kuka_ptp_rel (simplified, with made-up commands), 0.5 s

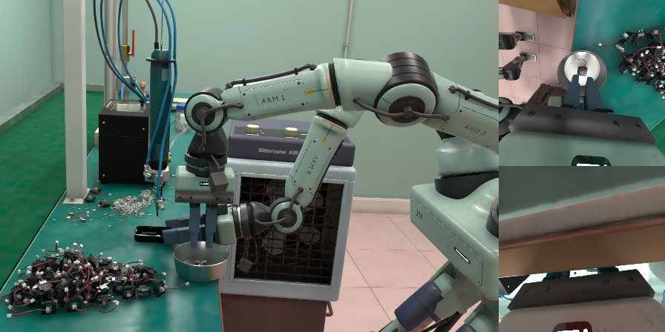R joints -35 73 -23 84 -145 56 164, 585 23 18, 98 -6 -20, 6 100 0, 44. L joints -2 56 12 48 -32 73 -74, 531 146 59, 0 0 -100, 100 1 0, 14. Torso joints 271. Camera 567 1010 451, -12 -95 -28, -99 10 7

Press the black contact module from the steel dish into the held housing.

R: PTP_REL {A1 -4.57, A2 -1.50, A3 1.44, A4 10.87, A5 2.23, A6 7.96, A7 2.79}
R: GRIP(39.5)
L: PTP_REL {A1 0.55, A2 2.45, A3 -0.62, A4 -0.05, A5 -0.44, A6 -2.08, A7 0.19}
